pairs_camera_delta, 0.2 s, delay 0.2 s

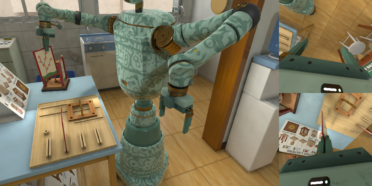R -554 -261 1130, -12 93 34, 85 27 -46, 3. L 124 103 703, -3 87 49, 60 41 -69, 110. Base. Camera 717, 2 -88 -48

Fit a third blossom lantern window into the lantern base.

R: position x=-30 y=-80 z=+77 rotation rx=+0.0 ry=+12.6 rz=+7.1 grip=-3 | L: position x=+0 y=+0 z=+0 rotation rx=+0.0 ry=+0.0 rz=+0.0 | base forward=+0 left=+0 turn_left=+0.0
